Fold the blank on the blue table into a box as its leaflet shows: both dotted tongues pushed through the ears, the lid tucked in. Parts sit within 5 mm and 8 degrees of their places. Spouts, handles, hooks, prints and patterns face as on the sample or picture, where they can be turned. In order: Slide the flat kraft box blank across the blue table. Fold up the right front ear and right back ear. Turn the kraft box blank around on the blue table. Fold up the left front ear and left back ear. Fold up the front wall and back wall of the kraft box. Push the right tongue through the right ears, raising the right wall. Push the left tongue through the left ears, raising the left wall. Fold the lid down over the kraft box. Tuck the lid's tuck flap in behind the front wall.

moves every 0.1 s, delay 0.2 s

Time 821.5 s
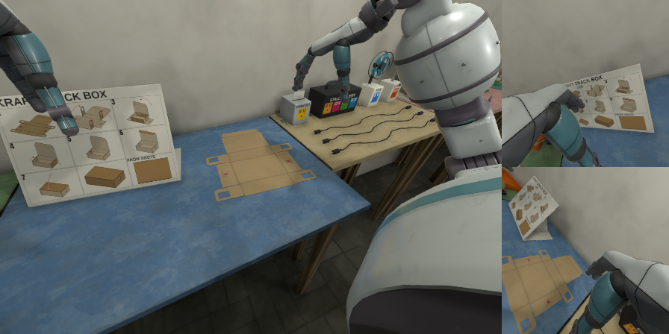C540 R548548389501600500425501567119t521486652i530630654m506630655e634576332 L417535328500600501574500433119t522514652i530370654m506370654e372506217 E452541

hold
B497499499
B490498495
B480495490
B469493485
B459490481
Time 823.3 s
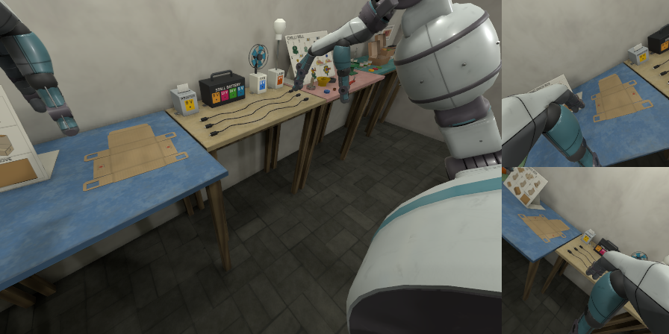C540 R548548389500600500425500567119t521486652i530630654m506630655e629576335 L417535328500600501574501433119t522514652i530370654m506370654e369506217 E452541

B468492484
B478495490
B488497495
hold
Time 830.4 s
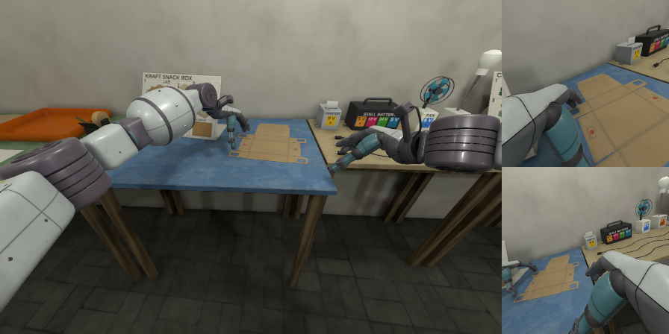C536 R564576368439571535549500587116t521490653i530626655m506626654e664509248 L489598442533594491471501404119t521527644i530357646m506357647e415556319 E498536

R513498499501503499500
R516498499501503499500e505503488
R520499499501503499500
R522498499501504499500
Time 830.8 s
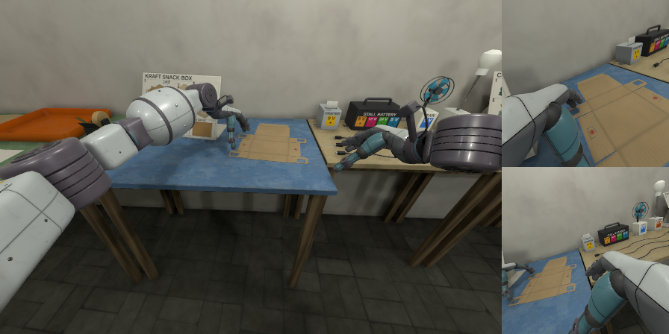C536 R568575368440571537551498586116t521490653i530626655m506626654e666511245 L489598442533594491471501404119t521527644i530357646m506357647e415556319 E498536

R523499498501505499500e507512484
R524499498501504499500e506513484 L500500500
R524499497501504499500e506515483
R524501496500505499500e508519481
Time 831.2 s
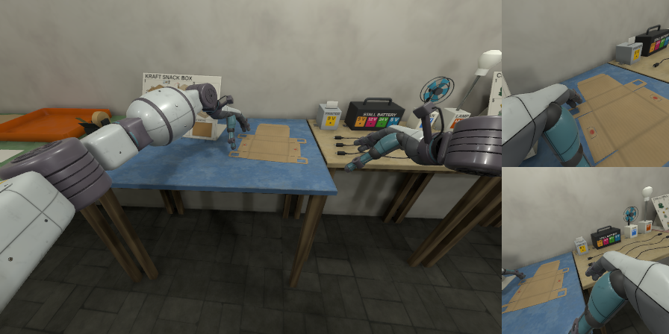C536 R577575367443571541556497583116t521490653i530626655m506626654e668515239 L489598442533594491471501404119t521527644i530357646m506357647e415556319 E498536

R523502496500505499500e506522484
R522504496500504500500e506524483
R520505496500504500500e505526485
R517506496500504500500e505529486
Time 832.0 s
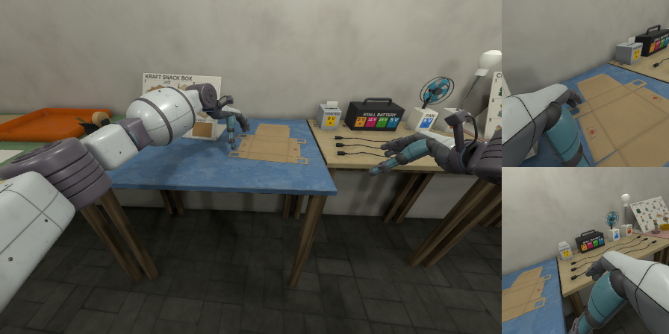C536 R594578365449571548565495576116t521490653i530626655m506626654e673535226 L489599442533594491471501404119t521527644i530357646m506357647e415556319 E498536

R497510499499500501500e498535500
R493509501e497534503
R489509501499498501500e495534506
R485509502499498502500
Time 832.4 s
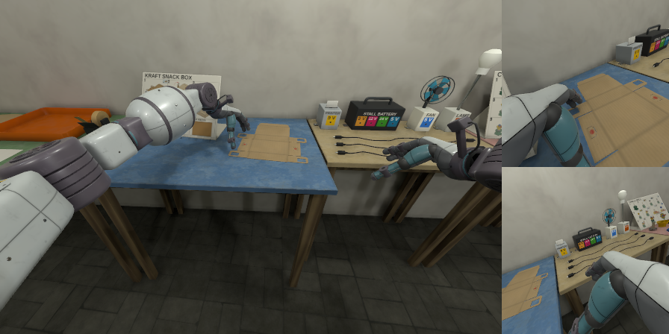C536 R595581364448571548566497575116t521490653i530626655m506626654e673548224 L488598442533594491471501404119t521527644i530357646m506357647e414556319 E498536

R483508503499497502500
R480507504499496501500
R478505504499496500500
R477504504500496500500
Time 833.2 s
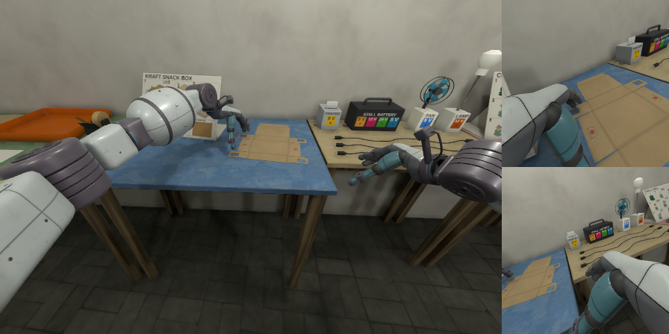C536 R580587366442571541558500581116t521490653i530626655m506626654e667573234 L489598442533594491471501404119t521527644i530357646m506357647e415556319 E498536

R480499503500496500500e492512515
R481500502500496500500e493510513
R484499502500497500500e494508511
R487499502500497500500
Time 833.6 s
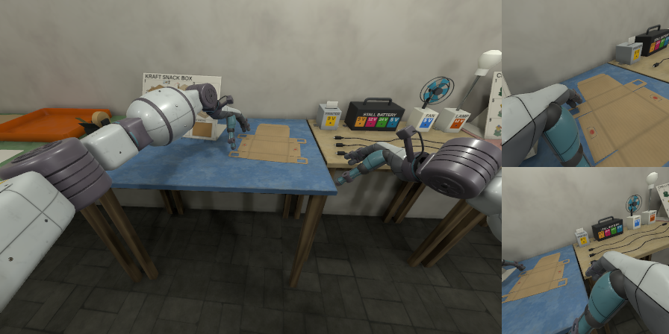C536 R571587367440571537553500585116t521490653i530626655m506626654e663579240 L489599442533594491471501404119t521527644i530357646m506357647e415556319 E498536

R491499501
R494499500
R497499500
hold
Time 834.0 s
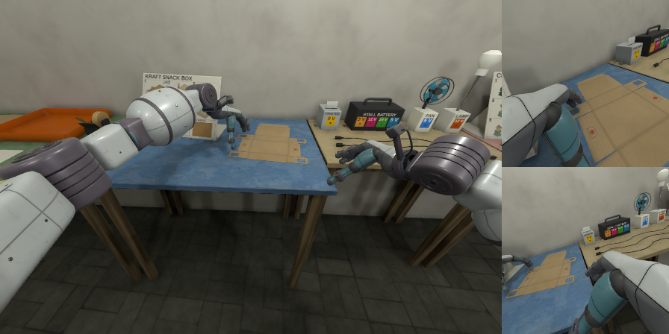C536 R565587368439571535550500587116t521490653i530626655m506626654e661582245 L489598442533594491471501404119t521527644i530357646m506357647e415556319 E498536

hold
R500500500 L499509501501499500500
L499517501
R500500500500499500500 L499520501502499500500
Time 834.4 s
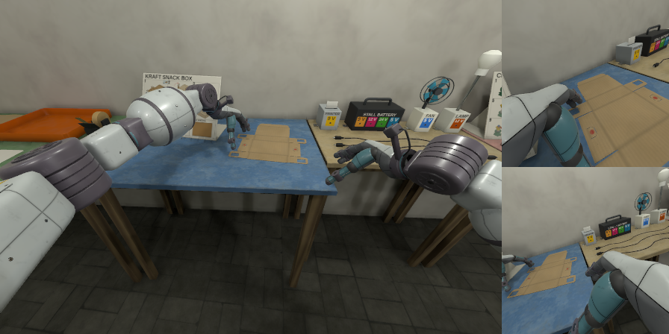C536 R564587368439571535550500587116t521490653i530626655m506626654e661583245 L489599442533594491471501404119t521527644i530357646m506357647e415556319 E498536

L500514500
L499509498501502500500
L499506497500505500500
R500501501 L500505498
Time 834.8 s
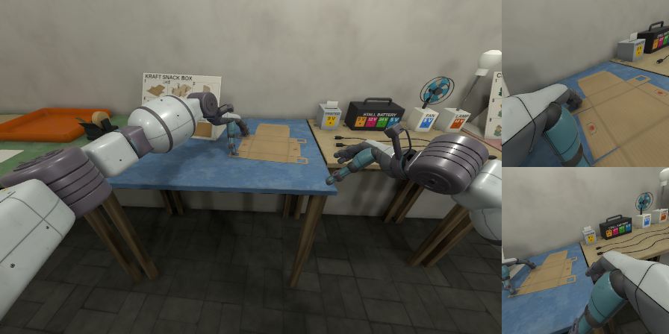C536 R564586368438571534549500587116t521490653i530626655m506626654e661583245 L488605443533594495472504404119t521527644i530357646m506356646e414560318 E498536

hold
Lm500503501
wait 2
Lm500504502 B492502500
Lt498499500 B478506500
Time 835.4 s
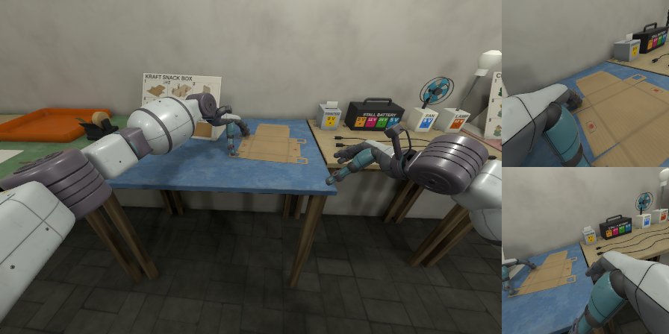C536 R564587368438571534549500587116t521490653i530626655m506626654e661583245 L488605442533594494469505405119t522527644i530357646m506355646e413561318 E498536

Lm500505502 B461510501
Lm499509503 B449512501
Lm499510503 B444513501
Lm499509503 B446513501
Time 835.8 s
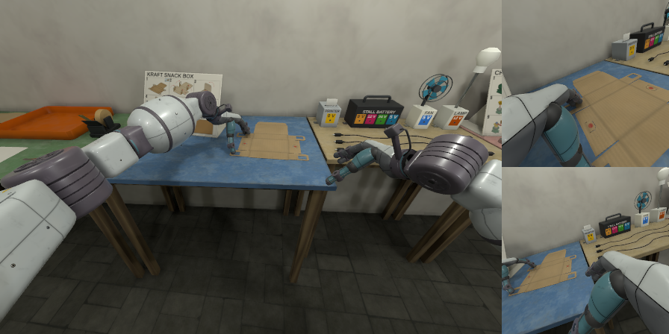C536 R564587367438571534549501587116t521490653i530626655m506626654e660582244 L488605442533594493469504405119t522527644i530357646m507352645e413560317 E498536

Lm499507502 B454511501
Lt502500500 B467507500
Lt501501500 B484503500
Lm499503501
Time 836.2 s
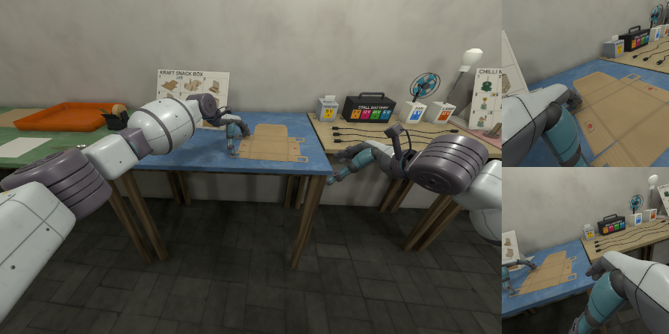C536 R564586368438571535549500587116t521490653i530626655m506626654e661583246 L488605443533594494469505405119t520526644i530357646m506358647e413561319 E498536

Lm499501501
Lm499498500
Lm498496500
Lm498495500
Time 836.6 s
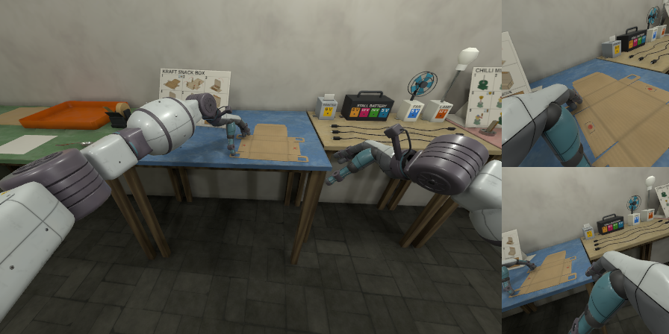C536 R564587368438571535549500587116t521490653i530626655m506626654e661583245 L488604442534594495469506405119t521527645i530357646m507363647e413561318 E498536

Lm498495500
Lm498495500
hold
Lm498497500
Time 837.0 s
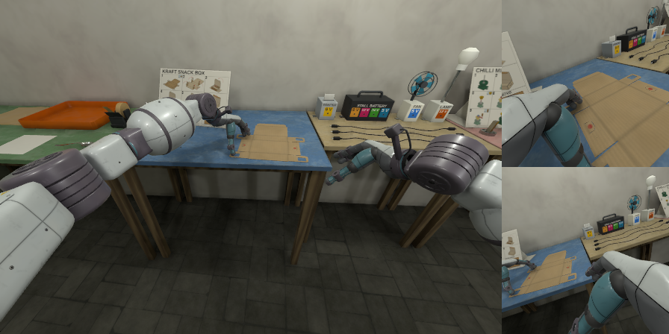C536 R564586368438571534549500587116t521490653i530626655m506626654e661583245 L488605442533594495468506405119t522527644i530357646m506360647e413561318 E498536

Lm498498499
R499506503 L500501498500501500500m498498499
R497517507 L498502489500502500500
R494528510 L497502479500505500500m500501500
R492532510 L496503468499512500500t499499499m501501500
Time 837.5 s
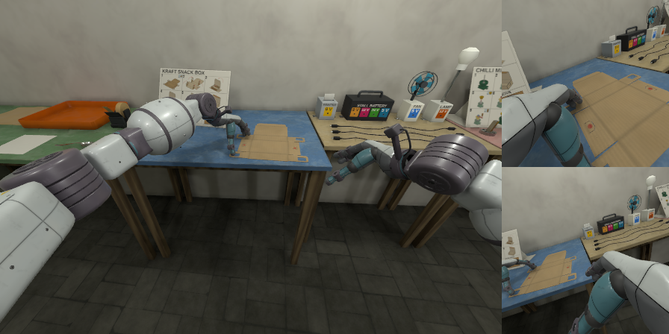C536 R564587368438571535549500587116t521490653i530626655m506626654e661583245 L488605442533594494468506405119t522527644i530357646m505355646e413561318 E498536

R493533510 L497503461500518500500m502502500
R494532511 L498504458500521500500m501502501e475510486
R494533511500500499500 L498504460500520499500t499500500m501502501
R493533511e489517504 L498505467500516499500t501500500
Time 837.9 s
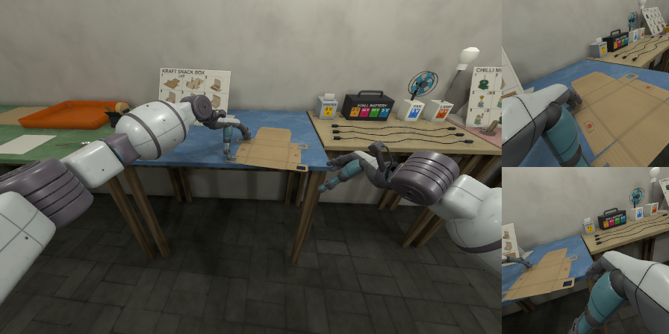C536 R561599372438571534549500587116t521490653i530626655m506626654e657591246 L487605430531594490455506411119t522527644i530357646m505355646e403564313 E498536

R494527510 L498504477500512499500m500502501
R497515506 L499504488t503501500
R500505502 Lm500503501
Lt502502500
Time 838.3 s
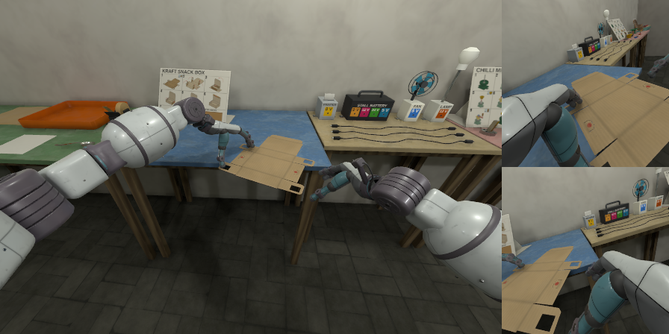C536 R559612376439571534548500587116t521490653i530626655m506626654e652598247 L486605417529595486436508424119t523526644i530357646m506355646e396567309 E498536

Lt498501500
Lm500504501
Lt497500500
Lm499504502
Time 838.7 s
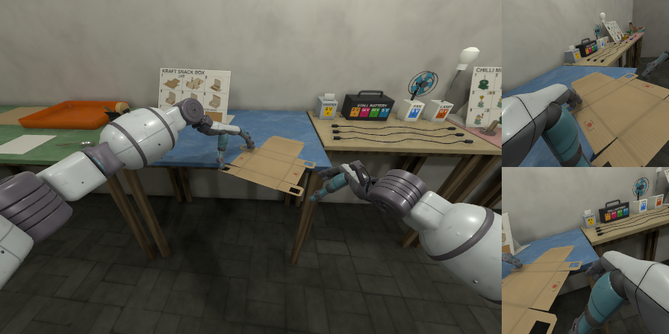C536 R559613376439571534549500587116t521490653i530626655m506626654e652599247 L486605416529594485435508425119t524527644i530357646m506355646e395568309 E498536

L500502499m499505502
L500502496498502501500
L500503493
L499503494498502501500m500505502
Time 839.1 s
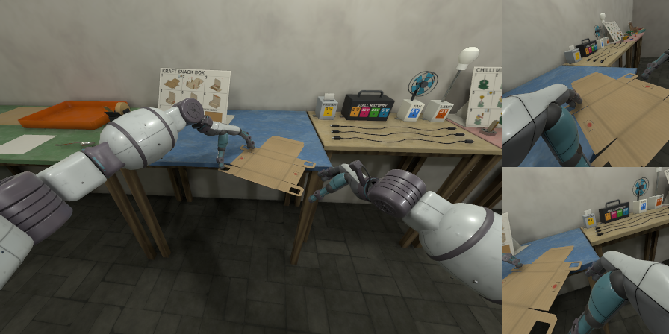C536 R559613376439571534549500587116t521490653i530626655m506626654e652599247 L486605416530594485435509425119t522527644i530357646m506355646e395568309 E498536

hold
L500503499m500506502
hold
L501502499
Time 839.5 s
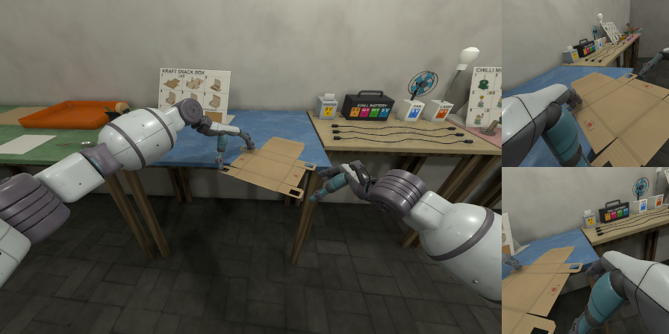C536 R559613376439571534549500587116t521490653i530626655m506626654e652599248 L486605414529594484433508426119t522527644i530357646m506355646e394569308 E498536

L500496499
L503490498499500501500m500506502
L520489491498496501500
R498500501 L538493483498492502500m500497499e503491504
R490503506499499500500 L549499479497490502500m500496499e506491505
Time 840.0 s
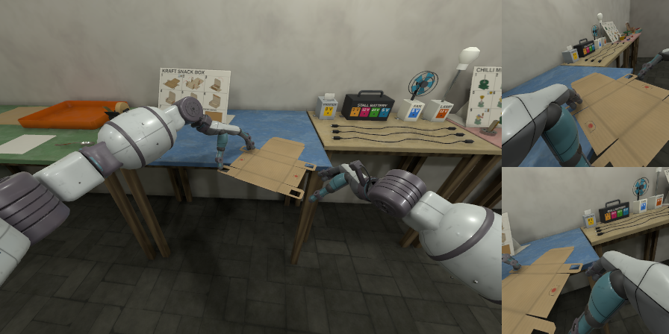C536 R559613376439571534549500587116t521490653i530626655m506626654e652599247 L486604413529594484433507426119t522527644i530357646m506361648e394568308 E498536

R481505512499497500500 L547502480498491501500m500496499e508494506
R479497513 L530509488498494500500
R484485510 L511513496
R487476506 L500510500
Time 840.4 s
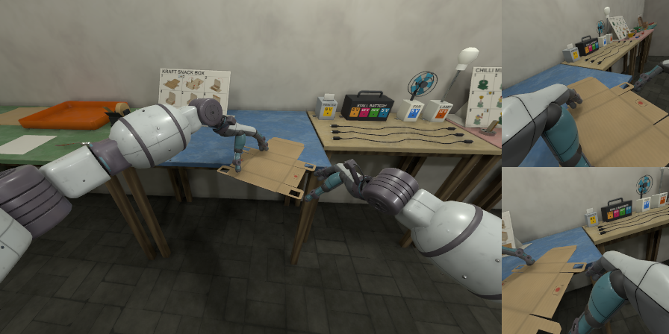C536 R555614379438571532547501588116t521490653i530626655m506626654e648601251 L504602406529594484443503418119t522527644i530357646m506358647e396565310 E498536

R486474506
R484475509
R481477512
R478480513500500499500e483499527
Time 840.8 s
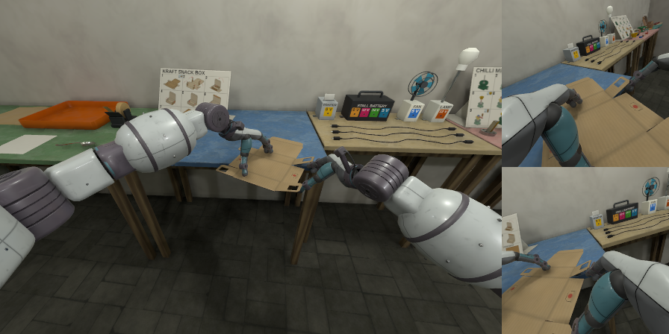C536 R549606382438572532546501589116t521490653i530626655m506626654e644603259 L507604405530594485445505417119t521527644i530357646m507356646e397566310 E498536

R475482513501500498500e481499529 Lm498500501
R473488514501500496500
R472496514500500495500
R471503515500500494500
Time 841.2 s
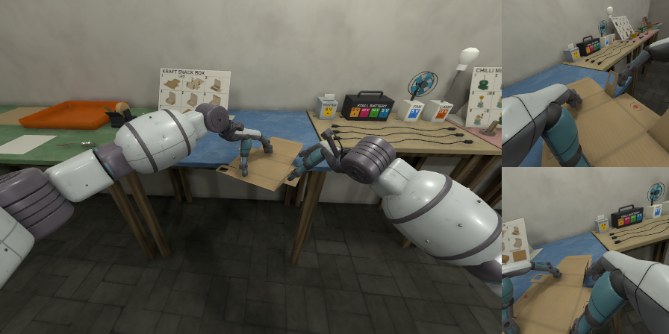C536 R540597387439572532546500589116t521490653i530626655m506626654e637603270 L507605405530594486445505417119t521527644i530357646m507357646e396566310 E498536

R472509514501500493500 Lm498501501
R477513512501500494500
R482515510501500496500
R487516508501501497500
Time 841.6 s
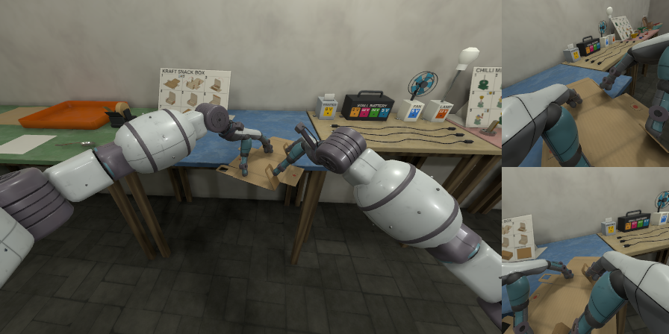C536 R529597392445577533546495589116t521490653i530626655m506626654e626605281 L507604405530594486445505417119t521527644i530357646m506356646e396566310 E498536

R489516507e490504505
R493511505500500499500e495501503 Lm498501502
hold
hold
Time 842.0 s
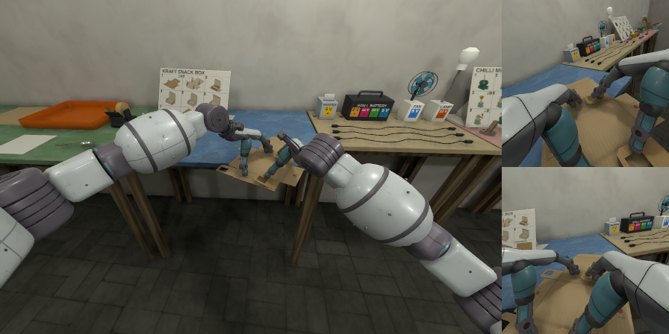C536 R522603395449579534546492588117t521489653i530626655m506627654e620607285 L507604405530594486445506417119t521527644i530357646m506357646e396566310 E498536

hold
Rt500501501
R499504501500500500500t501500500i500502500m500501501
R498502500504500498500t501499500
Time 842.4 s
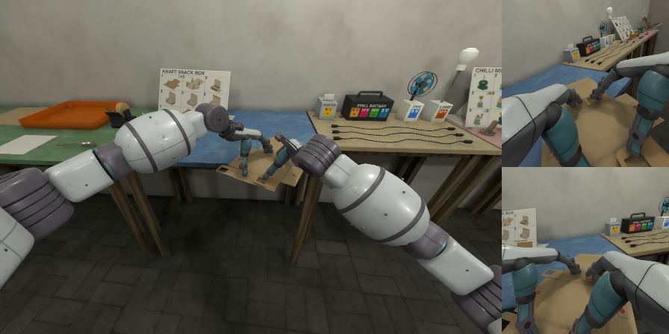C536 R522603396450579534546491588117t521489653i530626655m506627654e620607285 L507604405531594486445506417119t521527644i530357646m506357647e396567310 E498536

R498499499508500496500m500502501
R499498499508500496500m500501500 L499506500m498501500
R500497499
R505488499497501497500
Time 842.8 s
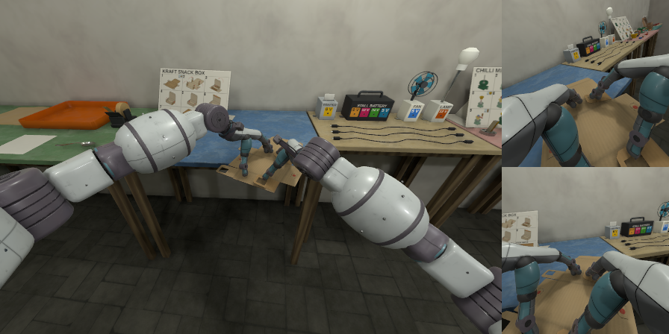C536 R522603396452579538546485588119t522488652i530627655m506628655e620608284 L507604405531594486445506417119t521527644i530357646m506356647e396567310 E498536

R511476497491501495500t499500500 L499504501
R514466495489501494500e502469523 L499494500m499502501
R514466494488501493500e501467525 L497484501498500502500
R514465494488501491500e497466526 L486482505502496503500
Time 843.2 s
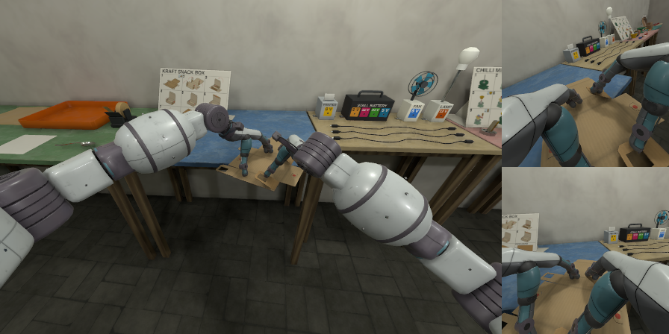C536 R524597395456582537546484588119t522488652i530627655m506629655e620604287 L507604405530594486445505417119t521527644i530357646m506356646e396566310 E498536

R512467494488501491500e494469525 L473487508507493505500m501500500
R507478496492501494500 L464493510510491505500m501499500
L464494511510491505500
L465495512510490506500
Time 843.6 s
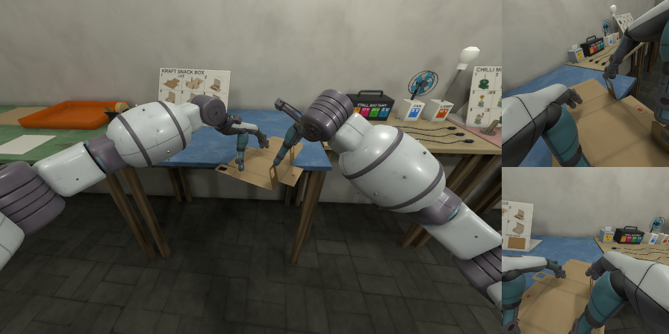C536 R530584391466591524546494589119t521488652i530627655m506629655e619591296 L501599407527596490449506414119t521527644i530357646m505357647e392562309 E498536

R501501501 L469494511510491506500e480491489
L480496506e488494493
L492498502502498501500
hold
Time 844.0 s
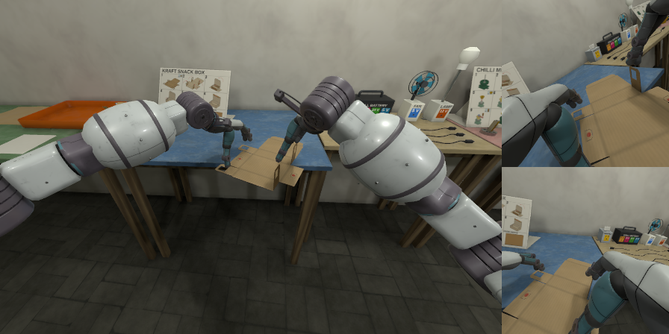C536 R531582391468592521546496589119t521488652i530627655m506629655e619589298 L487596412520598508460515410119t521527644i530357646m506357647e383559304 E498536

hold
hold
hold
hold
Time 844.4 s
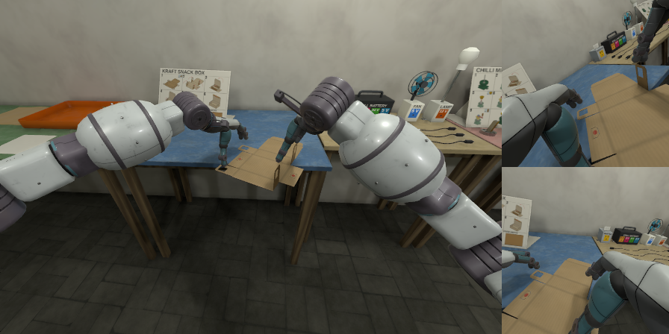C536 R531582391468592521546496589119t521488652i530627655m506629655e619589298 L485596412519598510461516409119t521527644i530357646m506357647e382559303 E498536

L500501499
hold
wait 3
Rt521511503i501508497m500504499
Rt559546496i503527487m500518497
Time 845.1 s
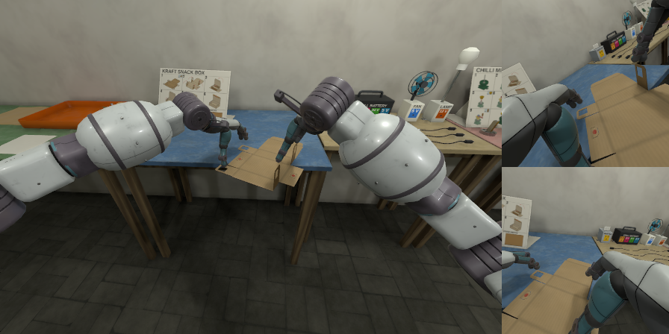C536 R531582391468592521546496589119t521488652i530627655m506629655e619589298 L485596412519598510461516409119t521527644i530357646m506357647e382559303 E498536

Rt574583474i506540477m500536491
Rt549607450i507544467m500546481
Rt499600442i505526477m500536480
Rt475565460
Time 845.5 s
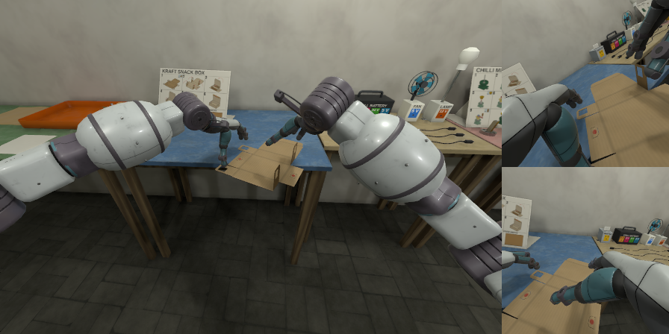C536 R531582391468592521546496588092t590544642i534657639m506655650e619589298 L485596412519598510461516409119t521527644i530357646m506357647e382559303 E498536

Rt481528482i501504495m500512489
Rt488509495m500508492
Rt494503499i500501499
Rt497499503i495487514m500493506
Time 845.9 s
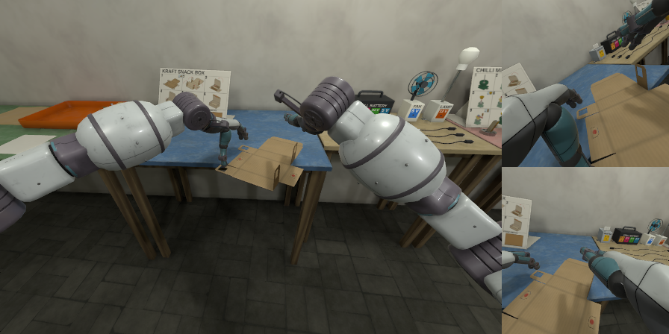C536 R531582391468592521546496588036t578625593i538676620m506686630e619589298 L485596412519598510461516409119t521527644i530357646m506357647e382559303 E498536

Rt498484511i488452534m499448528
Rt489466516i488412537m500390513
Rt472452511i493404522m502381467
Rt451450498i499427503m504419443
